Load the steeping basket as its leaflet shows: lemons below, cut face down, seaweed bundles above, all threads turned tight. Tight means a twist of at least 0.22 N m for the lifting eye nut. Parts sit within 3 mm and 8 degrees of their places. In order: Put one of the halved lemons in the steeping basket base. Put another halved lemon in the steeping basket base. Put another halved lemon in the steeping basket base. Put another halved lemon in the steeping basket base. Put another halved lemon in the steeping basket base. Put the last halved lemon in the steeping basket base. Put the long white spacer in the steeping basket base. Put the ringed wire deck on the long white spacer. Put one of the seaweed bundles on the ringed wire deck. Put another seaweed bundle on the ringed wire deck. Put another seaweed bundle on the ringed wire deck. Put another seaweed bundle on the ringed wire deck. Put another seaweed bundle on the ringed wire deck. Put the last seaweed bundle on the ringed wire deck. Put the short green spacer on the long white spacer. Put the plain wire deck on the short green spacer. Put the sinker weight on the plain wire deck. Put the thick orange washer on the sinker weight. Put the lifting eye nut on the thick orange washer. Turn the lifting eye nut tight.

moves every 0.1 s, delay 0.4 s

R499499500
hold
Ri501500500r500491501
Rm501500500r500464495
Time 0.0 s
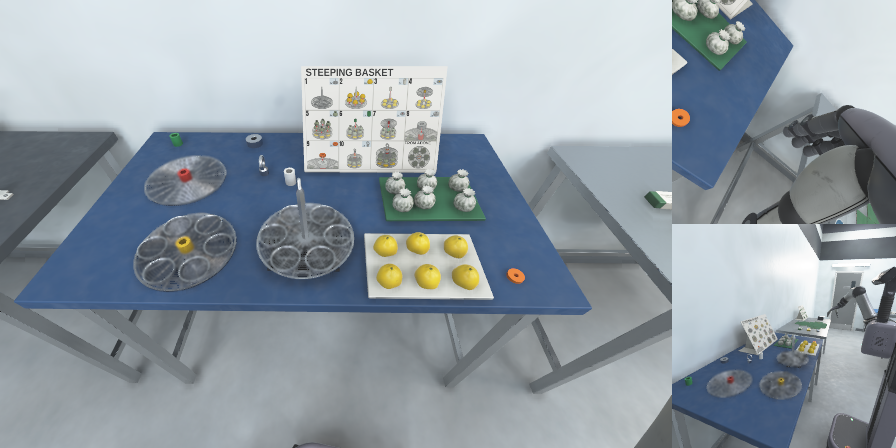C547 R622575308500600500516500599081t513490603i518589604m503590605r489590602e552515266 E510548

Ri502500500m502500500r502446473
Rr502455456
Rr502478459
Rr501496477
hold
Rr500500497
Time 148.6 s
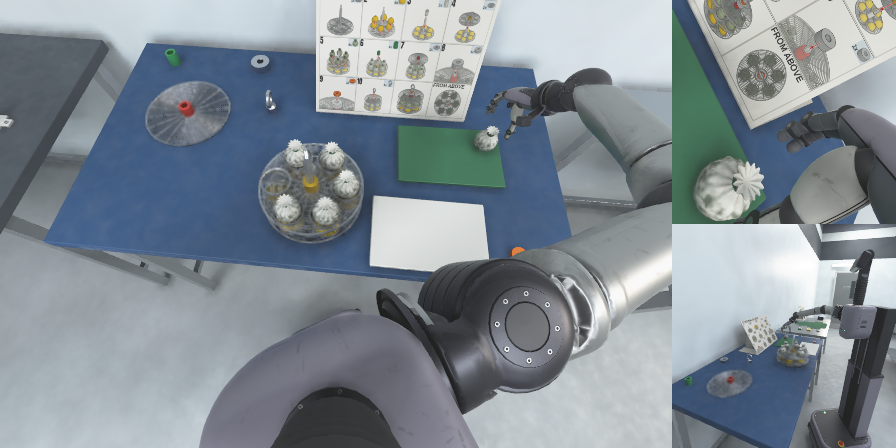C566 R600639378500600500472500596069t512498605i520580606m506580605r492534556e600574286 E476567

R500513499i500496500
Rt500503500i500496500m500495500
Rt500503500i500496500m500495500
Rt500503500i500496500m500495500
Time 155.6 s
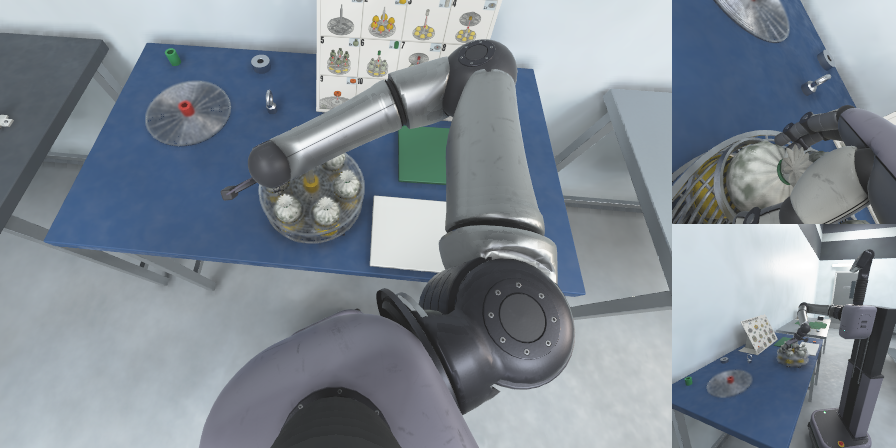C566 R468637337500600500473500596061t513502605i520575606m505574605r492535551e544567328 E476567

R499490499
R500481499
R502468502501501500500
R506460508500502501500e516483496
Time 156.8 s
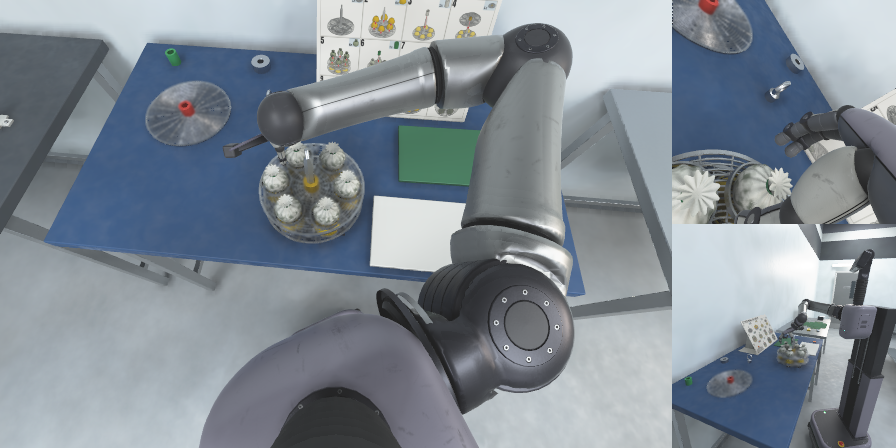C566 R474620347493600500480499598060t513503605i520575606m505575605r492533555e555561325 E476567

R527521538501508507500
R520520527501506505500
R512513516501504503500
R506507508
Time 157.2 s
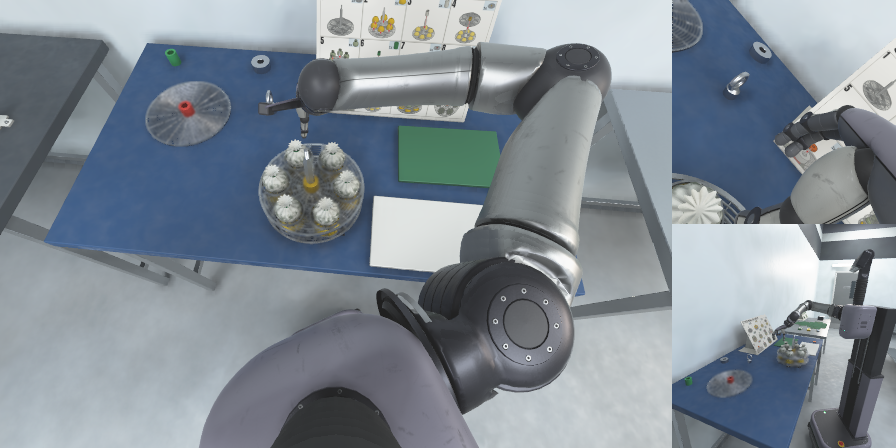C566 R486622366481598501493498600060t513503605i520575606m505575605r492533555e567564321 E476567

hold
hold
hold
hold
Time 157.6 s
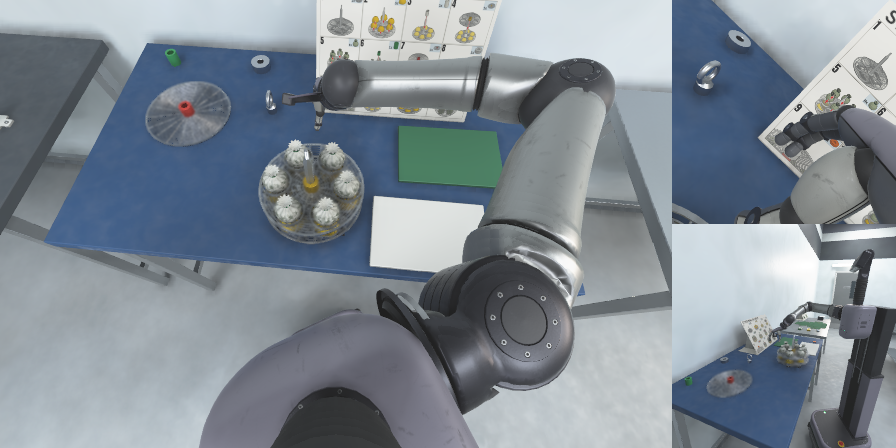C566 R491627373477597502499497600060t513503605i520575606m505575605r492533555e569566320 E476567

B502501501
B508504503
B517509507
B527514511
B535519515
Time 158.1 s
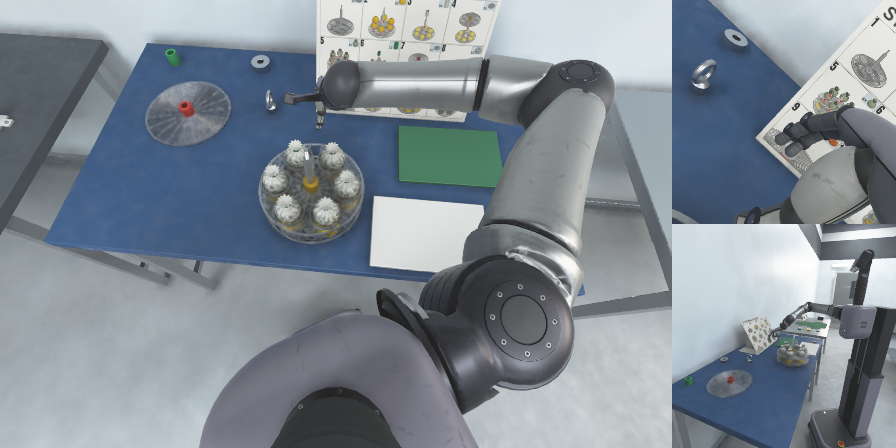C566 R491627374476597503499497600060t513503605i520575606m505575605r492533555e570567320 E476567

B543523519
B549526522
B554529524
B558532525
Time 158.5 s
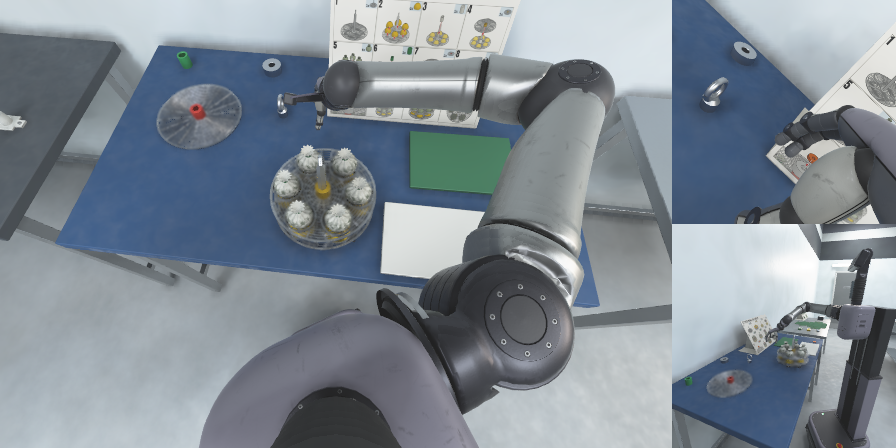C566 R491627374476597503499496600060t513503605i520575606m505575605r492533555e571567319 E476567

B562534526
B564534527
B563534528
B561534527
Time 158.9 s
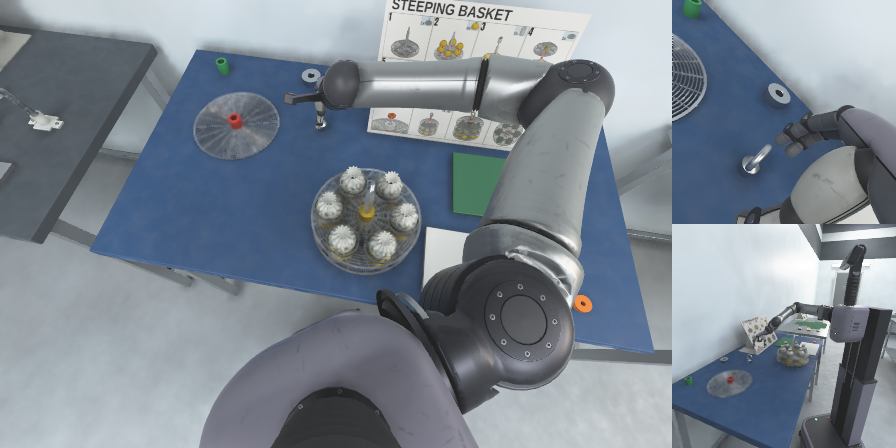C566 R491627374476597503499497600060t513503605i520575606m505575605r492533555e573567317 E476567

B559532526
B555530524
B550527522
B543523518
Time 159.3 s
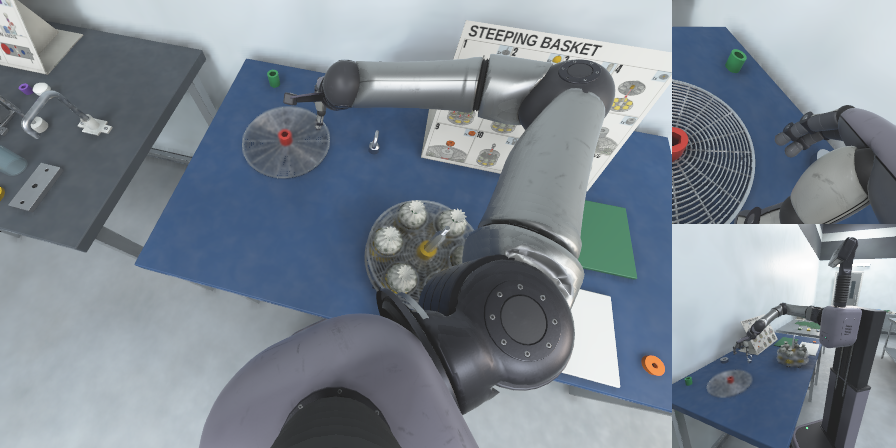C566 R491627373476597503499497600060t513503605i520575606m505575605r492533555e574567316 E476567

B536519515
B527515512
B519510508
B509504504
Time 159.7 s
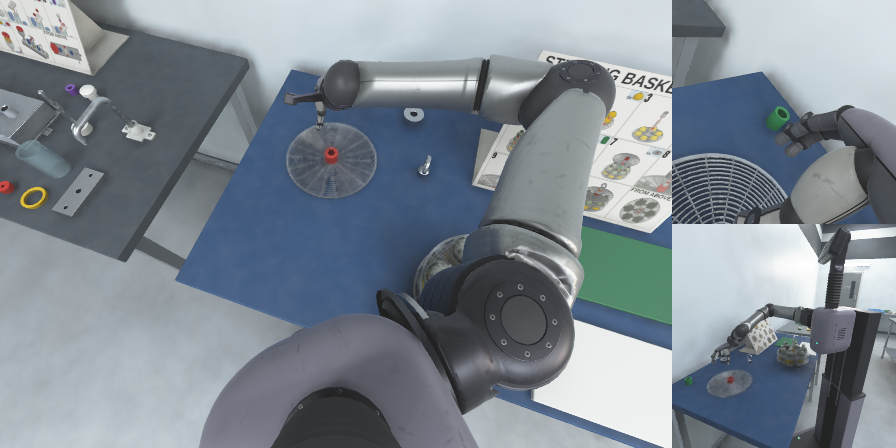C566 R492627373476597503499497600060t513503605i520575606m505575605r492533555e573567317 E476567

hold
hold
hold
hold
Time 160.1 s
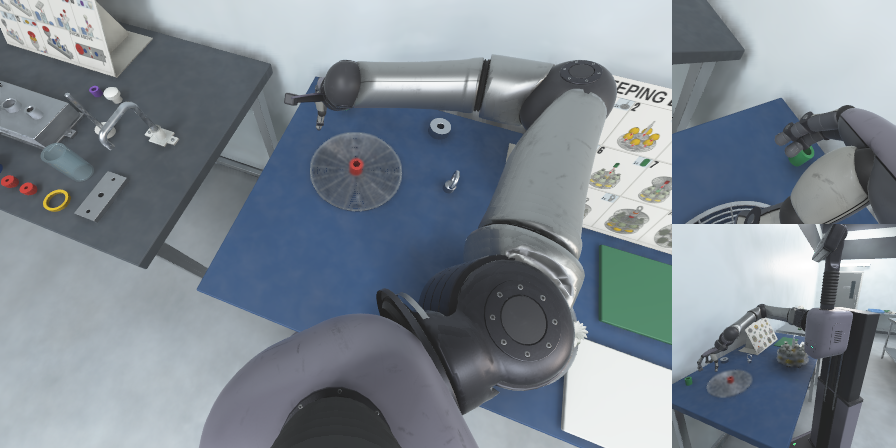C566 R492627373477597503499497600060t513503605i520575606m505575605r492533555e571567318 E476567

hold
hold
hold
R504501505500501501500t500501500m500498500
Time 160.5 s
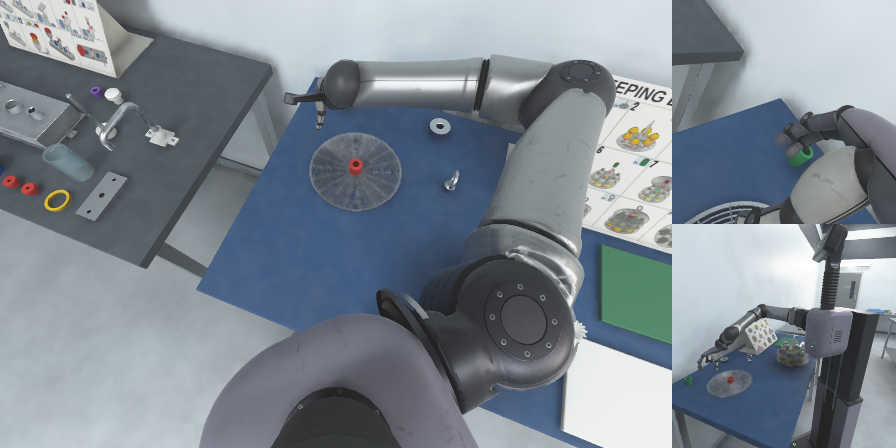C566 R491627374476597503499497600060t513503605i520575606m505575605r492533555e569567320 E476567

R508504513500503503500t500505500i500497500m500495500
R515510524500505505500
R521514534500507507500t500505500i500497500m500496500
R527518542500509508500t500503500i500497500
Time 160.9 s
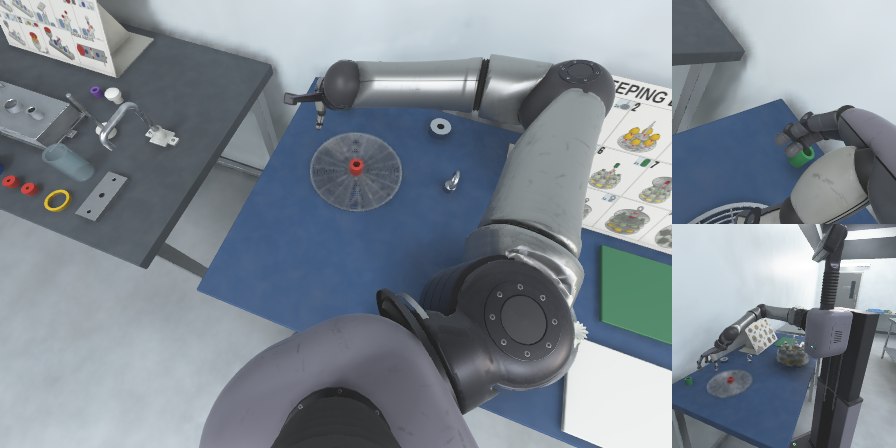C566 R491627374476597503499497600060t513503605i520575606m505575605r492533555e570567320 E476567

R530520548501510509500i500497500
R532522550501510510500t500503500i500500499m500498500
R533522551501511511500t500508499i500498499m500496499r500501498
R532522549501510510500t500501500i500499500m500499500r500501500
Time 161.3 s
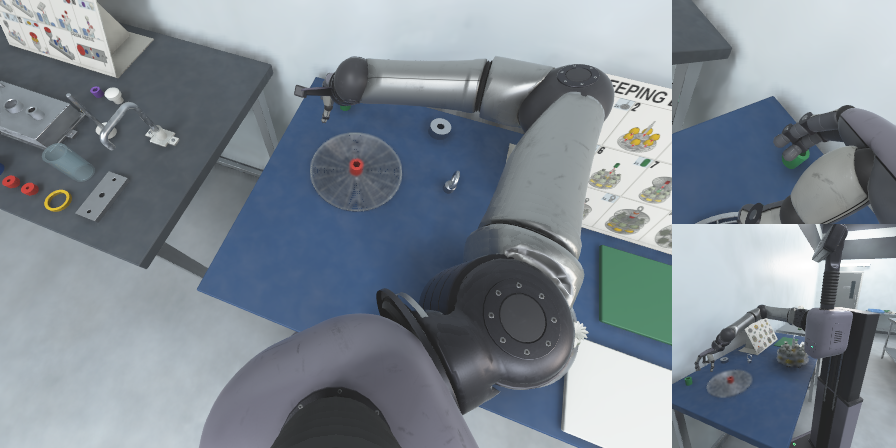C566 R496630381471596504505497600051t513508605i520573606m505570605r492533555e570568319 E476567

R530520545501510509500t500498500m500501500
R524516537501508508500r500500501
R518511529501506506500t500498500
R512506518
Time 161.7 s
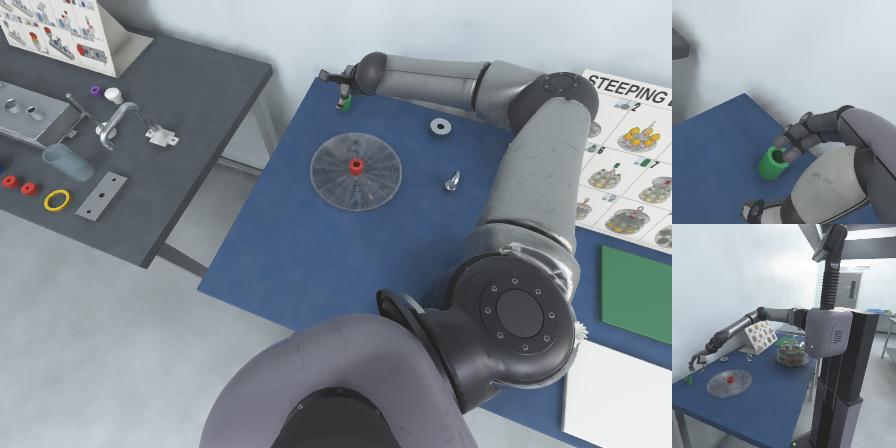C566 R505637397462592507516498599044t513513604i520570605m505567605r492534555e569571320 E476567

hold
hold
R500499500500501500500
hold
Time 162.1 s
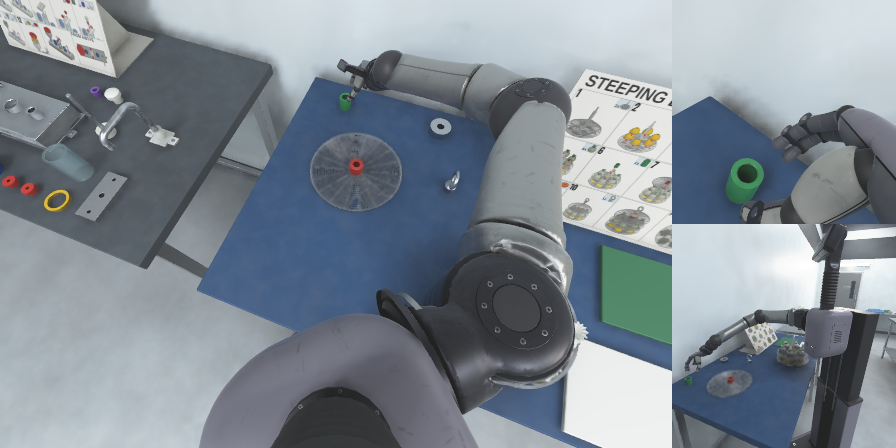C566 R512642409455589511524500597047t513510604i520570606m505569605r492534555e564575322 E476567

hold
R497506500
R494514501
R490523503e484517504
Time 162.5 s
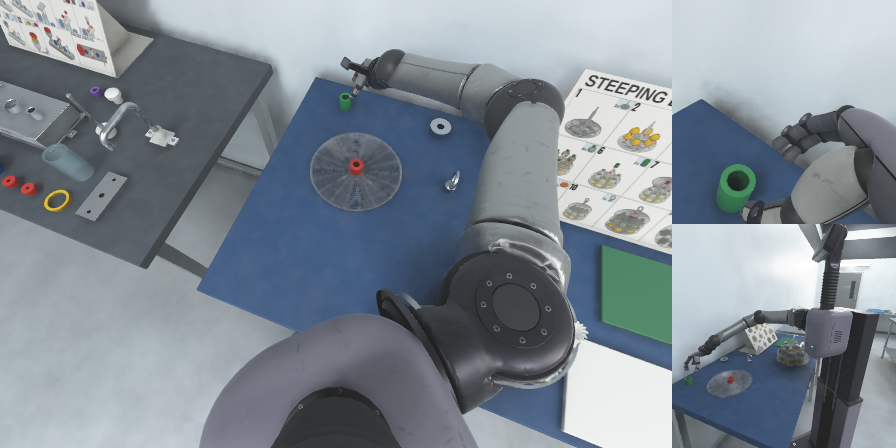C566 R513643410455588512525500597047t513510604i520570606m505569605r492534555e563576322 E476567

R488527504
R487527503
R488524502500500501500t500505500i500496500m500496500
R491517501i500495500m500495500
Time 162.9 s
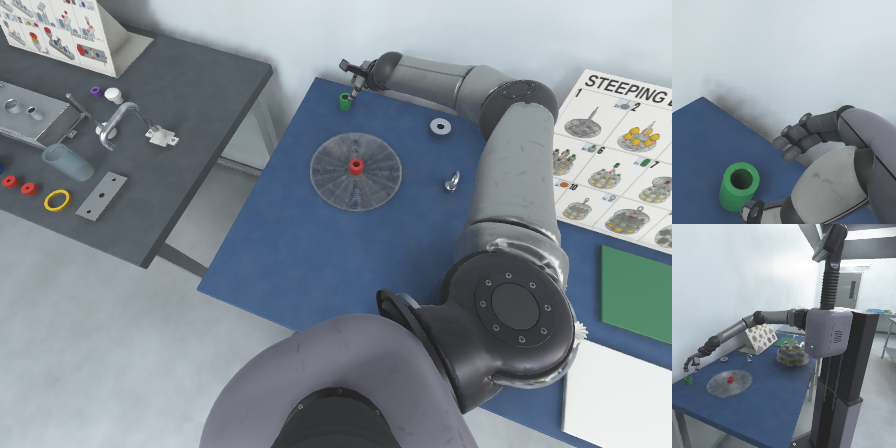C566 R512645411455588512525500597047t513510604i520569606m505569605r492534555e562576323 E476567

R494510501t500505500i500495500m500495500
Rt500504500i500495500m500495500
Rt500504500i500494500m500495500
Rt500504500i500494500m500495500
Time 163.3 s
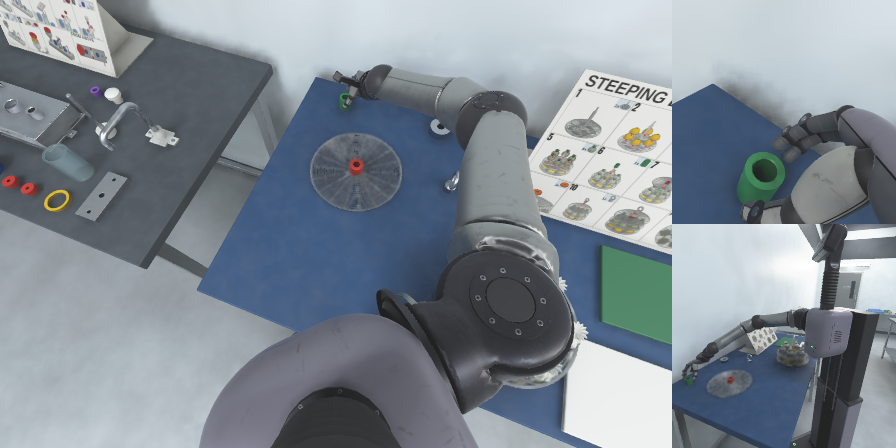C566 R508654412454588511525500597041t513513604i520567606m505566605r492534555e555583324 E476567

Rt500504500i500494500m500495500
Rt500504500i500494500m500495500
Rt500499500i500496500m500497500
Rt500506499i499497499m500498499
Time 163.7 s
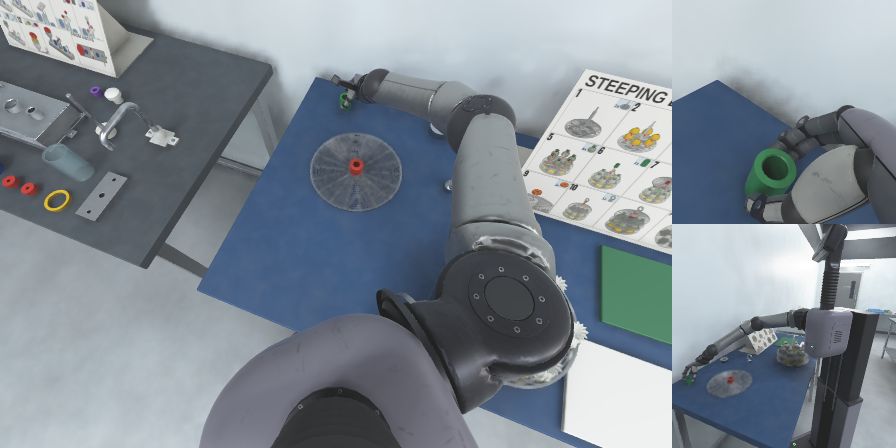C566 R507655412454588511525500597032t513516604i520561606m505561605r492534555e553584324 E476567

Rt501514497i499495498m500496498r500500497
Rt501520495i499493497m500494497
Ri499492498
R499498498i499490498m500492498r500500498
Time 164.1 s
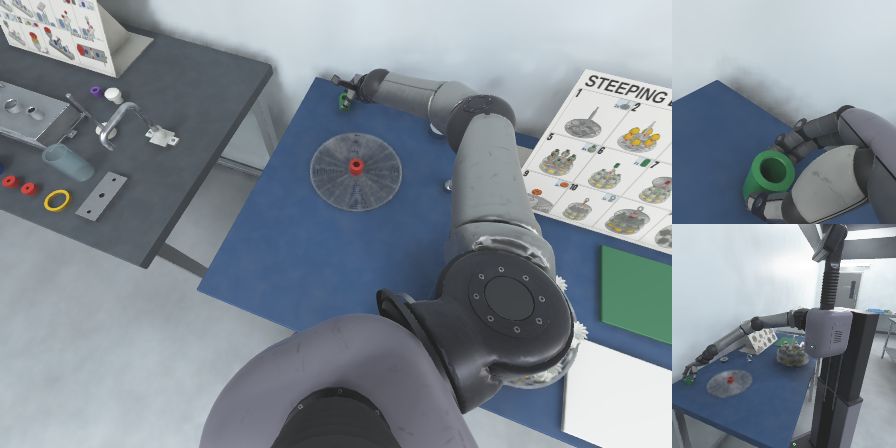C566 R507655412454588511525500597028t513516605i520557606m505557606r492534555e553584324 E476567

R499492498r500500498
R500483499r500500498
R500473499m499491497r500500498
R500465499
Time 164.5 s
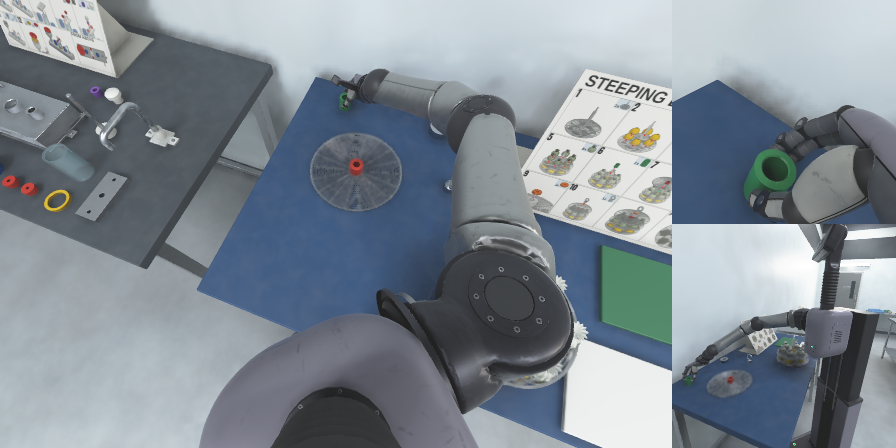C566 R507655412454588511525500597025t513520604i520557605m505558605r492534553e553584324 E476567

R500465498t502517496r500500498
R500469499
R499479499
Rm500492497r500501498
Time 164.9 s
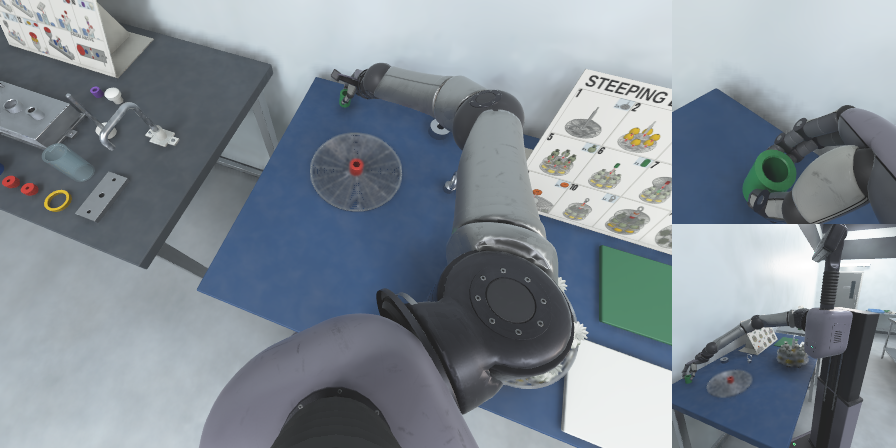C566 R507650412454588512525500597025t513519604i520557606m505557605r492534550e555582324 E476567

hold
hold
hold
B500500499
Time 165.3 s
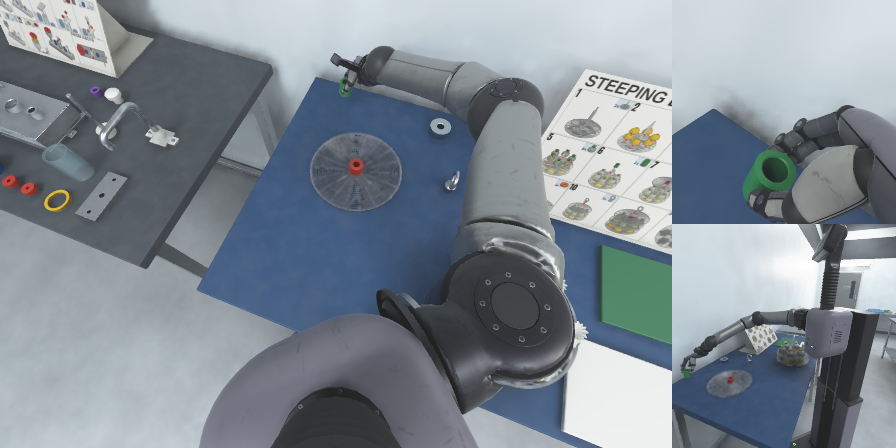C566 R507642412454588512525500597025t513519604i520557606m505557605r492534549e558577324 E476567

B497503490
B492507473
R500498497 B488512455
B485515442
B483516437
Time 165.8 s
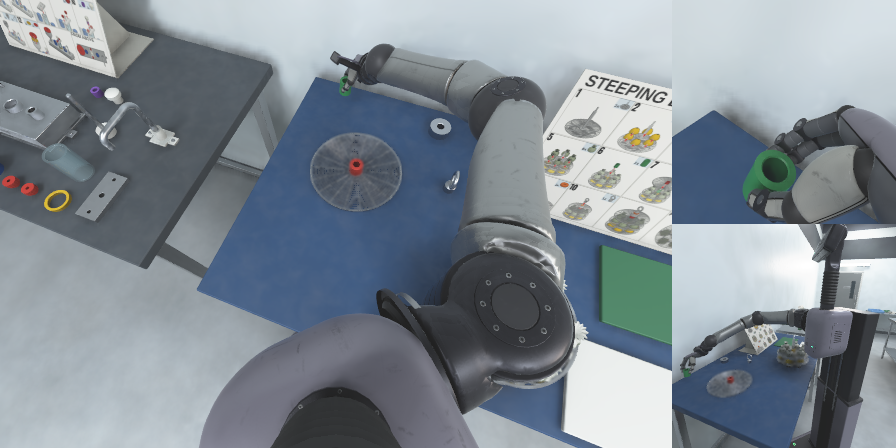C566 R507641412454588511525500597025t513519604i520557606m505557605r492535547e558576324 E476567

B484515441
B487513452
B492509468
hold
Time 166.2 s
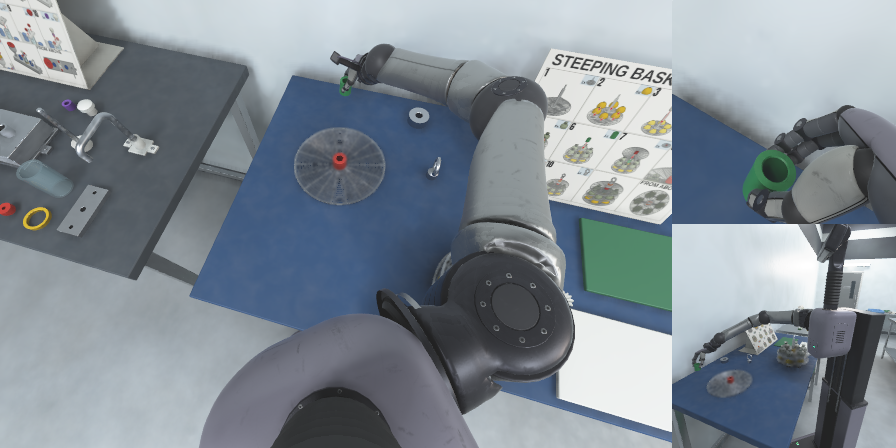C566 R507641412454588512525500597025t513519604i520557606m505557605r492535547e560576322 E476567

hold
hold
hold
hold
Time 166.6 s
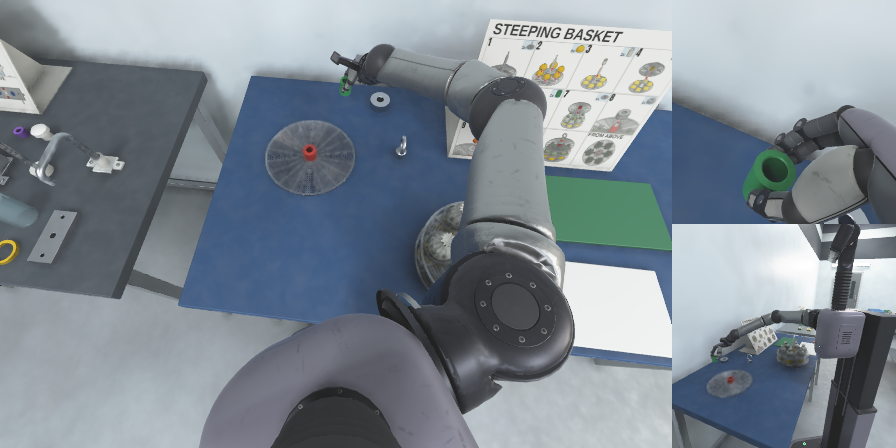C566 R507641413454588512525500597025t513519604i520557606m505557605r492535547e558576325 E476567

R504494490500497500500
R509491482500493500500
R518486469500488500500
R525482458500484500500
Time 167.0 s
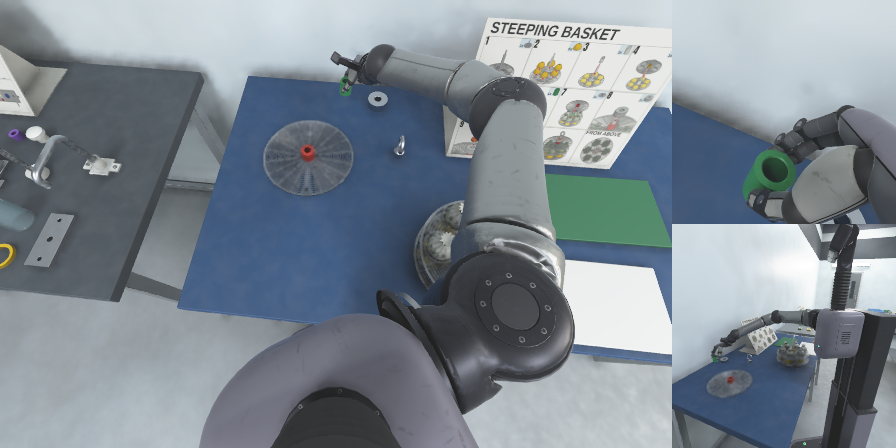C566 R507642412454588511525501597025t513519604i520557606m505557605r492535547e558576324 E476567

R529478448500480500500
R532476442500478500500
R532475439500476500500
R533475438500476500500
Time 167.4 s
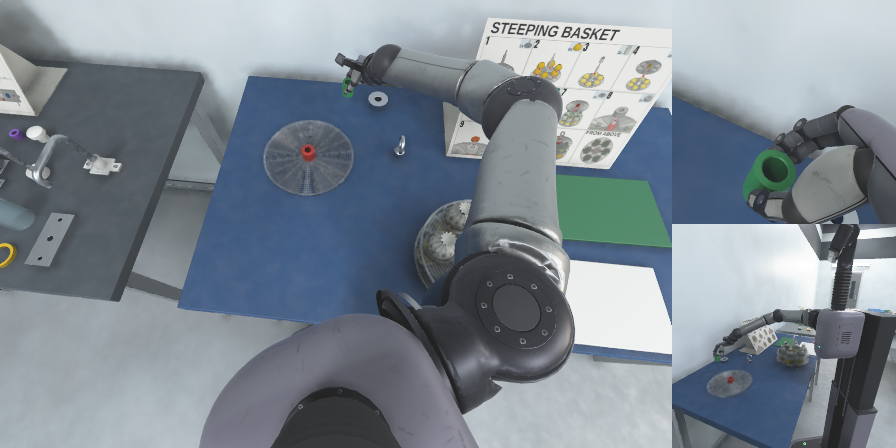C566 R510640408454588509520500598025t513519604i520557606m505557605r492535547e564575322 E476567

R533475437500475501500
R533475437500475501500
R533474438500475501500t500517495m501493497r499501500
R532474438500475501500
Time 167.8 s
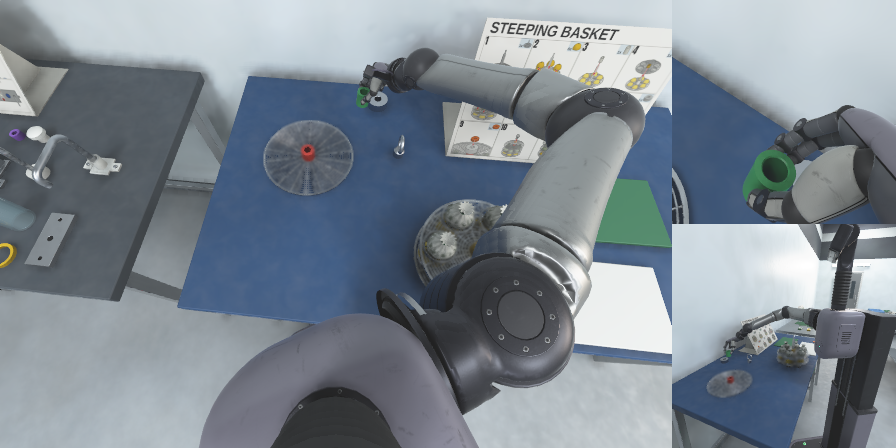C566 R519633393453588499499500600025t513519604i520557606m505557605r492535547e581571312 E476567

R532474438500475500500
R532474438499475500500e521507448
R533474438499475500500e517506449
R533474438499475500500
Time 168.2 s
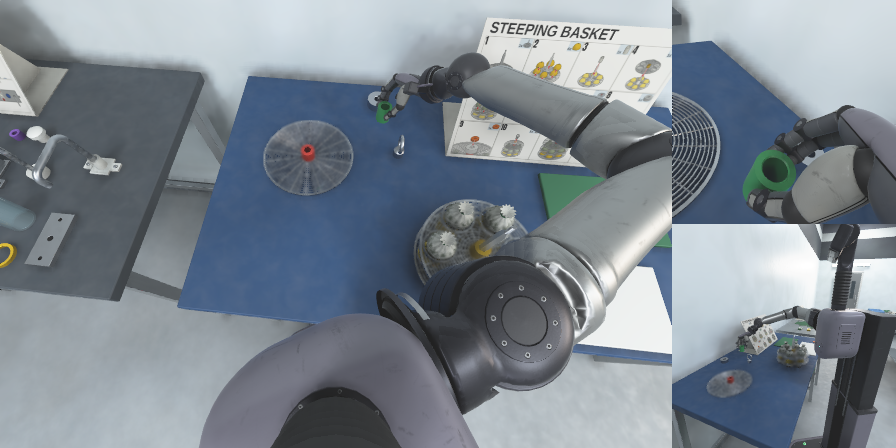C566 R531625372455588487471500596025t513519604i520557606m505557605r491536547e598572291 E476567

R534475439500475500500
R533474439500475500500
R533475439500475500500t503517496
R533475438499475500500
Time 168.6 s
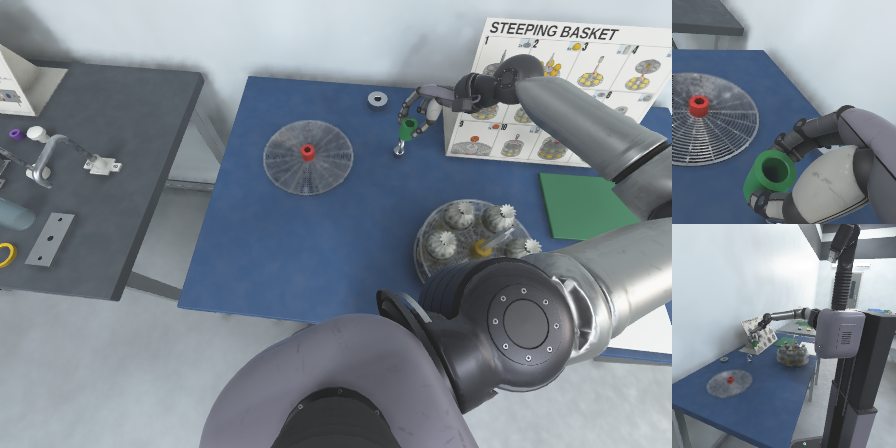C566 R540619356459588477451500587025t512519604i520557606m506557605r491536547e603574279 E476567

R533475438499475500500
R533475439499475500500
R533474439499475500500
R533475439499475500500
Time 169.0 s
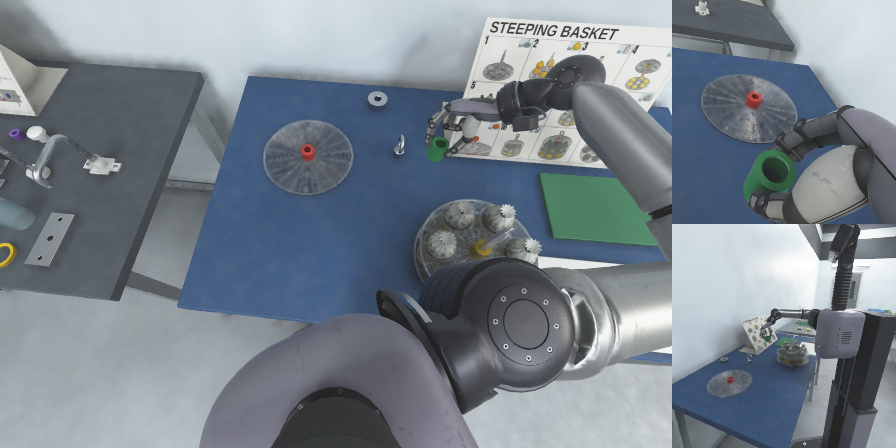C566 R551611337466589468431499572025t512519604i520557606m506557605r491536547e606576265 E476567

R532476441499476500500
R530479445499478500500e496492472
R523489458499482500500e497484475
R515500471499488500500e497480481
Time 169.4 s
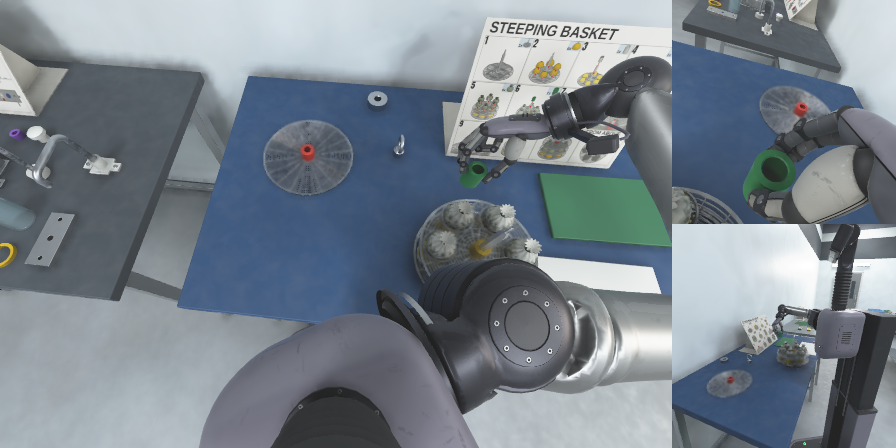C566 R562604318476589461415499552025t513519604i520557606m506557605r491536547e606578254 E476567

R507505485499493500500e499483490
R503505493e499491494
hold
hold
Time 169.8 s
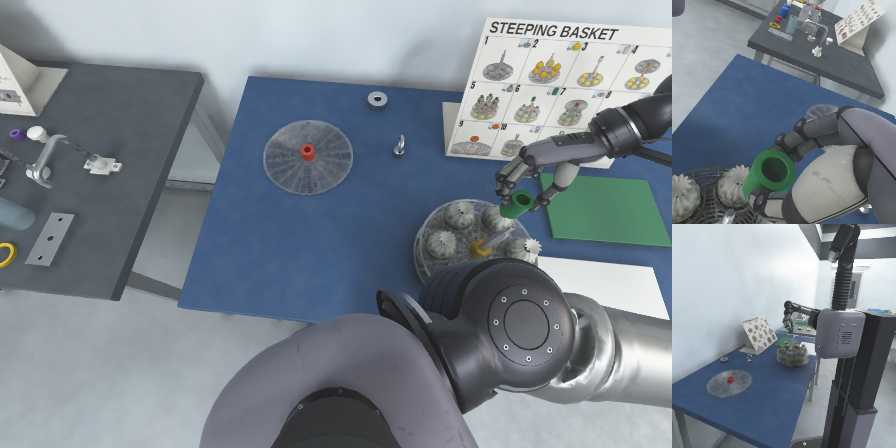C566 R573598301486589456404499529025t513519604i520557606m506557605r491536547e604576243 E476567

hold
hold
hold
hold
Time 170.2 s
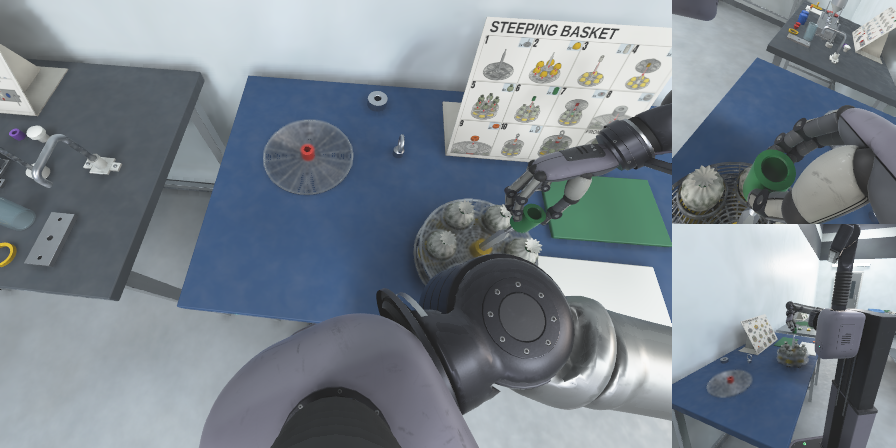C566 R574599298488588455403499525025t513519604i520557606m506557605r491536547e604574242 E476567

R498500501
R498500502
hold
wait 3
R499505501501500498500
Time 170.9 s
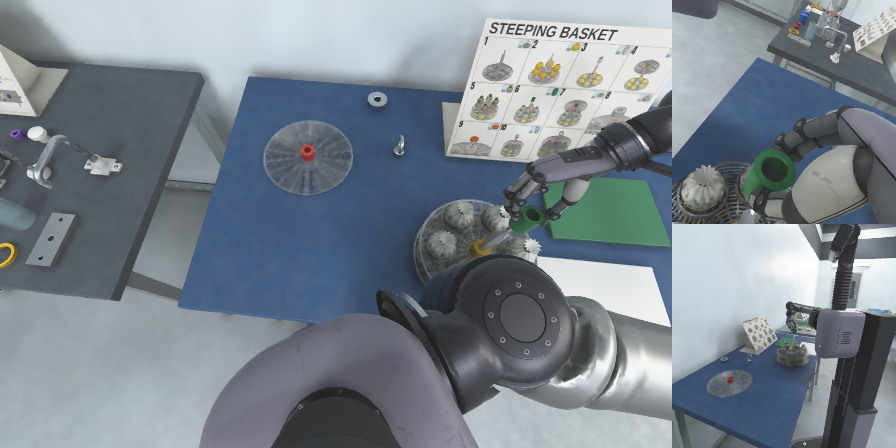C566 R574600298488588455403500525025t513519604i520557606m506557605r491536547e604574242 E476567

R499510502502500497500
R499514502
R499516501
R499518501
R499520500
R499522501
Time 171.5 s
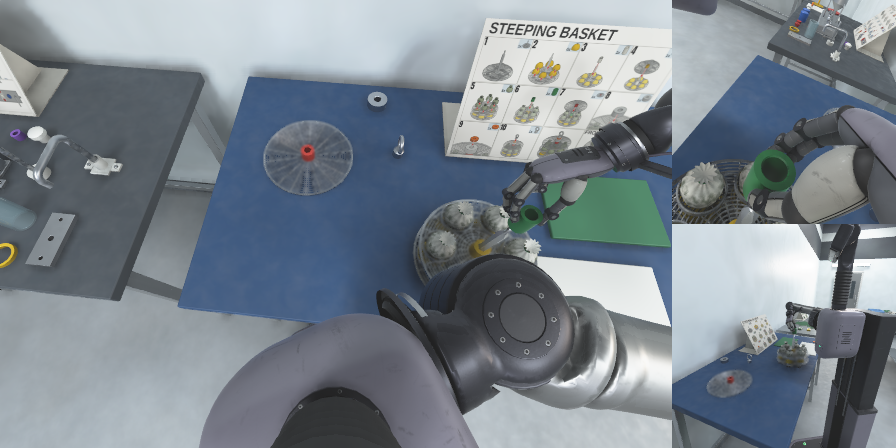C566 R574601298489589455403501525025t513519604i520557606m506557605r491536547e604574242 E476567

R498523500
R498524500
R498525500
R499532500
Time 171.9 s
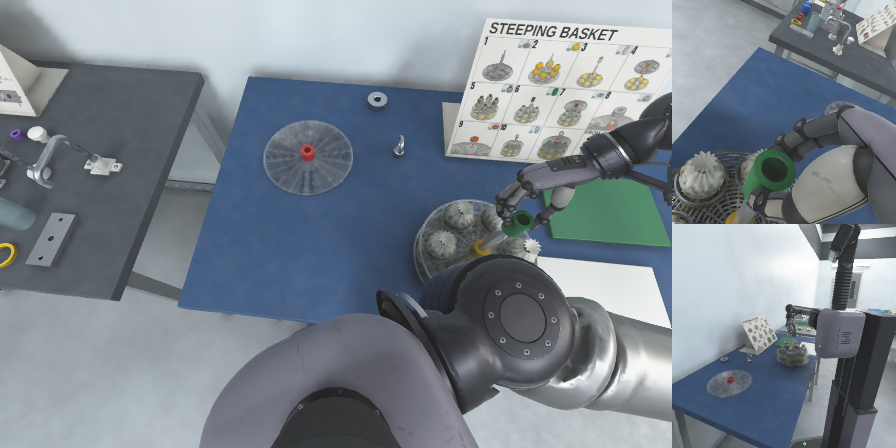C566 R574607299490589456403501525025t513519604i520557606m506557605r491536547e604575241 E476567

R499538500
R499539500
R499535500
R499528500
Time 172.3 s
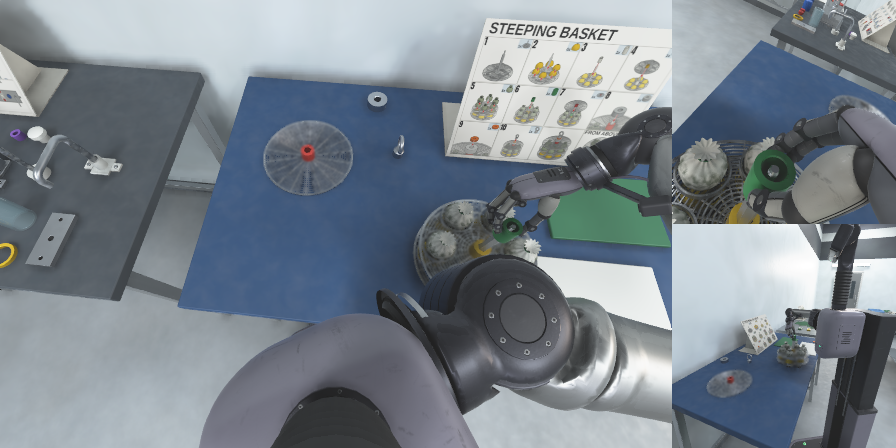C566 R574614298490589456403501525025t513519604i520557606m506557605r491536547e604576241 E476567

R498521500
R499514500
hold
hold
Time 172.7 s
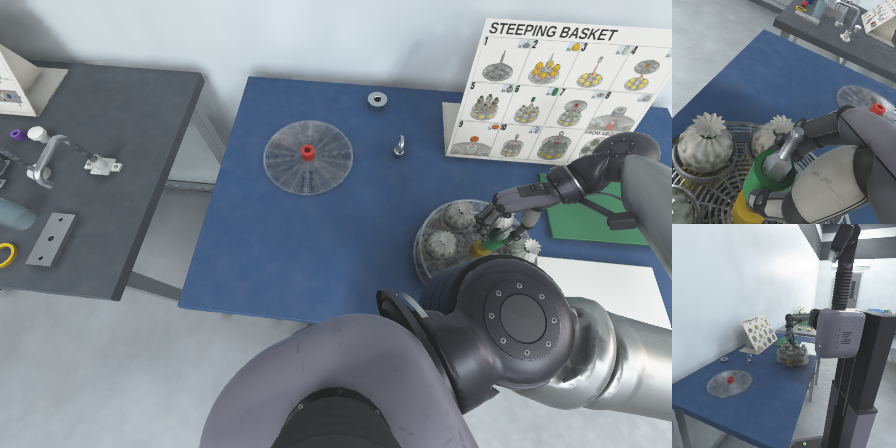C566 R574625298490589456403501525025t513519604i520557606m506557605r491536547e604577242 E476567

R498500501t503518496i498490497m499493499
hold
hold
hold
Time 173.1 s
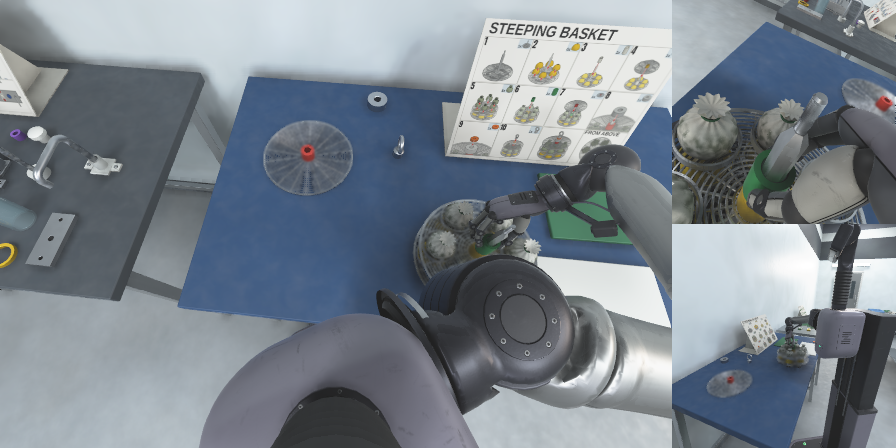C566 R574631298490589456403501525025t513519604i520557606m506557605r491536547e604577242 E476567

Rt501514497i499493498m500495498
Rt500505499i500497499m500499499
Rt500499500i500501500m500501500
Rt500498500i500502500m500502500
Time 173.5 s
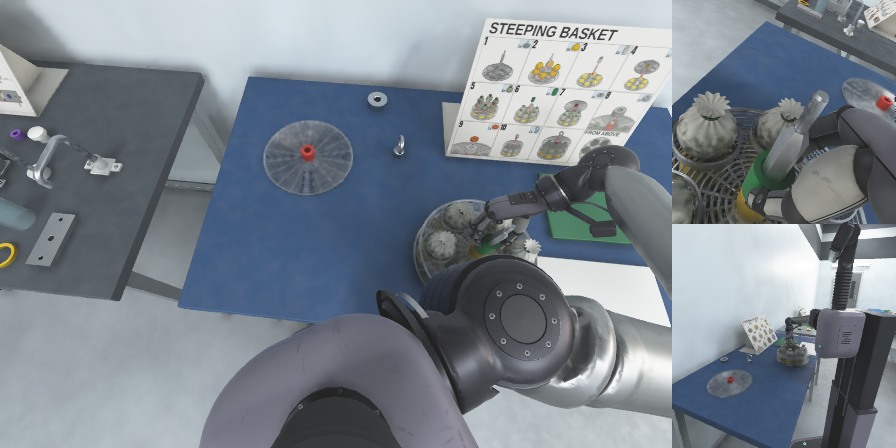C566 R574631299490589456403501525025t514519605i520556606m505557606r491536547e604578242 E476567

Rt500497500i500503500m500504500
Rt500496500i500504500m500505500
Rt499493500i500508500m500509500r500499504
Rt499496500m500507500
Rm500504500r500499504
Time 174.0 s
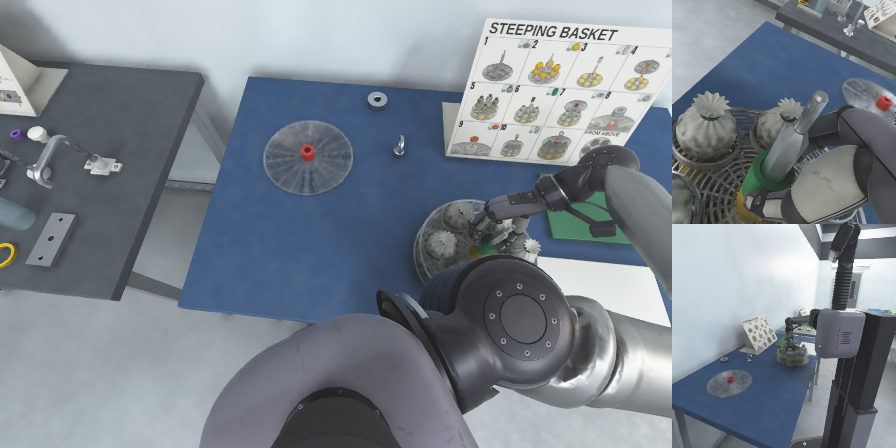C566 R574631299490589456403501525029t514517605i520558606m505558605r491536547e604578242 E476567

Rr501499504
Rr501499504
Rt499501500
Rr500499502
